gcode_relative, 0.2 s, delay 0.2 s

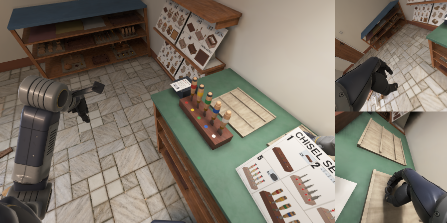R 499 -554 25, 0 0 -100, 99 16 0, 24, tips 15 27 124, 24 67 125, 6 65 125, -10 40 66, -22 39 59. L 460 308 272, 0 0 -100, -91 -42 0, 17, tips 15 -25 125, 15 -69 126, 6 -43 74, -10 -41 66, -21 -39 59. Base. Camera 111 2 716, 65 3 -76, 4 -100 0

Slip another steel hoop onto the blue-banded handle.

T1 G91 G1 X0.0 Y0.0 Z0.0 A0.0 B0.0 C0.0 S4.5
T1 M100 (thumb) 0.6 8.3 -2.3
T1 M100 (index) -0.4 -2.1 -0.9
T1 M100 (middle) 0.0 -3.9 -1.8
T1 M100 (ring) 0.0 0.0 -2.3
T1 M100 (little) 0.5 -0.1 -2.6
